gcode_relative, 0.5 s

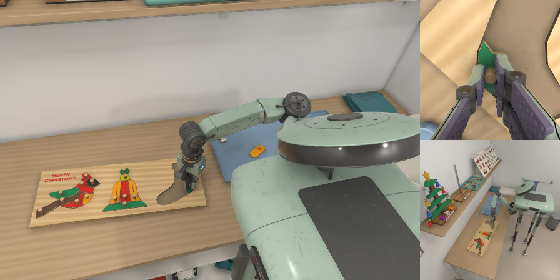R 489 199 36, 0 0 -100, 71 70 0, 11. Base. Camera -183 368 976, 66 -22 -72, -26 -96 6

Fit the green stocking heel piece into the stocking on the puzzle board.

G91 G1 X0.0 Y0.0 Z0.0 A0.0 B0.0 C0.0 S25.6
